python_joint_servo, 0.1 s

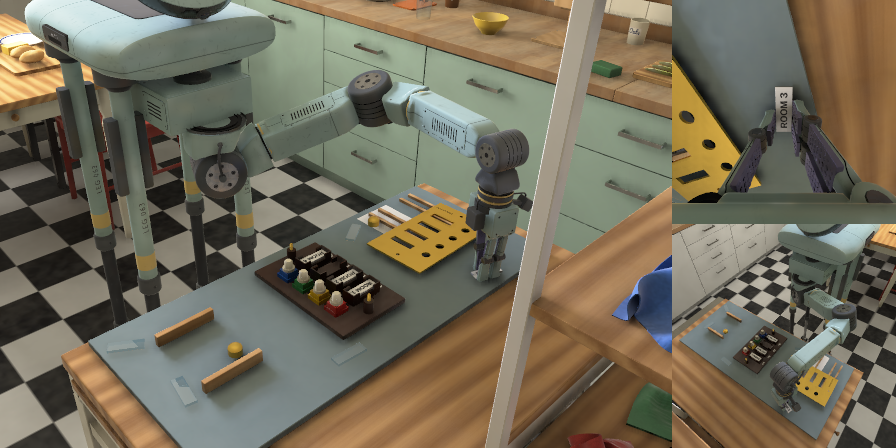R joints -65 111 93 78 69 91 -83, 757 246 31, 0 1 -100, 94 -33 0, 19. Torso joints 568. Base. Camera 1330 -679 770, -62 58 -53, 67 74 1
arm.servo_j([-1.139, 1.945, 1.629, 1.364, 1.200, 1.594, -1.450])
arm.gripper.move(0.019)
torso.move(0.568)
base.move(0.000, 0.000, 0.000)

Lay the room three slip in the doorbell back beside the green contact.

arm.servo_j([-1.138, 1.949, 1.626, 1.360, 1.197, 1.599, -1.448])
arm.gripper.move(0.010)
